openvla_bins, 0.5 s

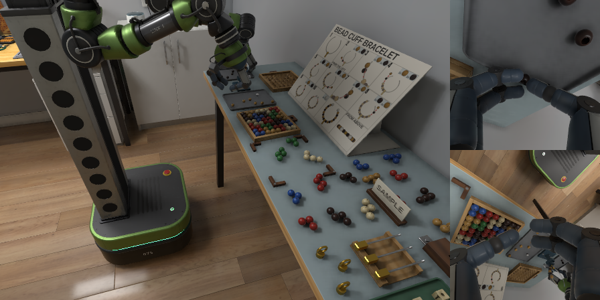R 8 -182 769, -7 59 81, -86 -45 25, 13, tips 0 -16 129, 12 14 130, -12 14 130. L 112 -386 1263, 31 66 68, -63 -39 67, 2, tips 0 10 130, 12 -11 132, -12 -8 131. Base. Camera 1308, 0 -77 -63

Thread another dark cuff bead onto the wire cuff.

128 128 128 128 128 128 26 128 128 128 128 128 128 128 128 128 128 128 128 128 128 128 3 128 126 127 128 128 128 128 126 127 128 128 128
